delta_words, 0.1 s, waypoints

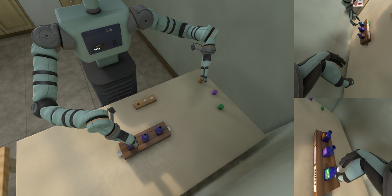R -71 619 171, 0 100 -1, 93 0 -36, 25, tips 13 21 105, 20 58 105, 5 58 105. L 298 522 473, 21 92 -33, 33 25 91, 45, tips 13 -10 105, 20 -68 106, 5 -68 105. Base. Camera 724, 1 83 55, 100 -1 0

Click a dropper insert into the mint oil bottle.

R left 1 up 15 near 1 open 1t500500500i501500500m500501500 L right 0 tipaway 0 open 1t500501500i500499500m500500500 B501499500
